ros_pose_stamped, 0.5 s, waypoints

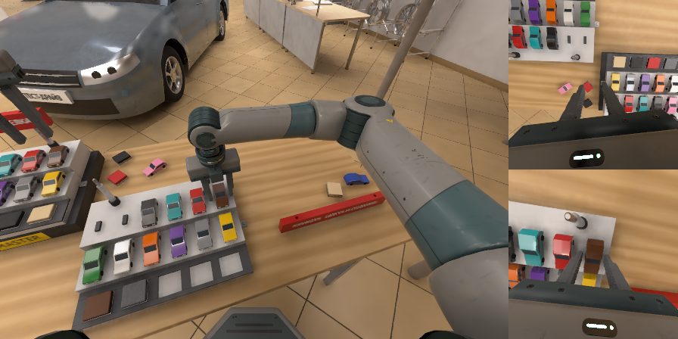R 489 108 84, 5 1 -100, 29 -96 0, 52. L 505 522 303, 0 0 -100, -46 89 0, 42. Base. Head 0 48. Camera 134 3 595, 67 0 -75, 0 -100 0
right_pose: {position: {x: 0.4892, y: 0.1081, z: 0.0842}, orientation: {x: -0.989, y: -0.149, z: -0.025, w: 0.003}}
right_gripper: {position: 0.0524}
left_pose: {position: {x: 0.5055, y: 0.5225, z: 0.3029}, orientation: {x: 0.238, y: -0.971, z: 0.000, w: 0.002}}
left_gripper: {position: 0.0419}
base: {forward: 0.0000, left: 0.0000, turn_left: 0.000}
head: {pan: 0.001, tilt: 0.837}

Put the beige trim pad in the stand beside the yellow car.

right_pose: {position: {x: 0.4886, y: 0.1076, z: 0.1063}, orientation: {x: -0.989, y: -0.149, z: -0.003, w: 0.001}}
left_pose: {position: {x: 0.5052, y: 0.5226, z: 0.3032}, orientation: {x: 0.238, y: -0.971, z: 0.000, w: 0.002}}
head: {pan: -0.002, tilt: 0.837}
